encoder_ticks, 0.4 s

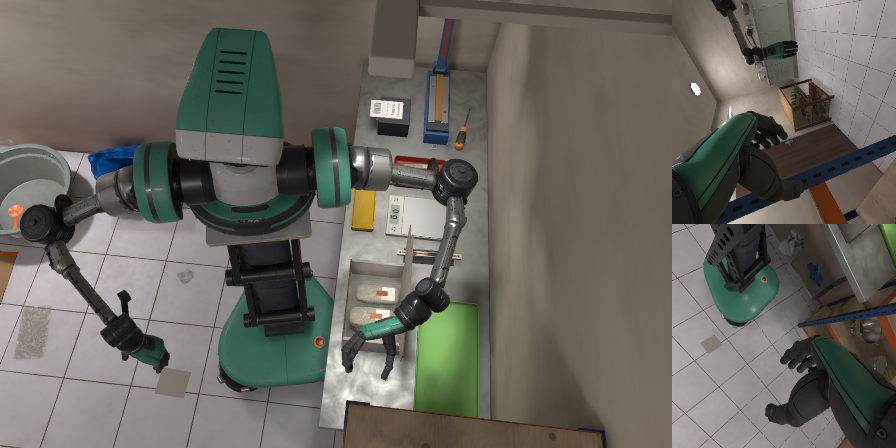R joints 7 74 -24 123 70 -81 -57, 319 -332 183, 9 -53 -85, -5 85 -53, 61, tips 14 9 124, 21 85 126, 4 85 125, -12 86 122, -27 88 109. L joints 8 78 -4 116 126 -47 -123, 470 237 404, 82 -29 -49, 35 94 2, 63, tips 15 -8 124, 21 -86 126, 4 -85 125, -13 -86 121, -28 -88 109. Torso joints 454. Base. Camera 805 137 1687, -48 5 -87, 10 99 0
2131,2887,1776,3448,2846,1130,1396,61,14,9,124,21,85,126,4,85,125,-12,86,122,-27,88,109,2138,2935,1999,3363,3483,1516,652,63,15,-8,124,21,-86,126,4,-85,125,-13,-86,121,-28,-88,109,454,0,0,2048

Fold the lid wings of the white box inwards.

2130,2888,1777,3447,2848,1132,1395,61,15,8,124,21,85,126,4,85,125,-12,86,122,-27,88,109,2144,2933,1994,3362,3480,1516,654,62,15,-8,124,21,-86,126,4,-86,126,-13,-87,121,-28,-88,109,454,0,-7,2085
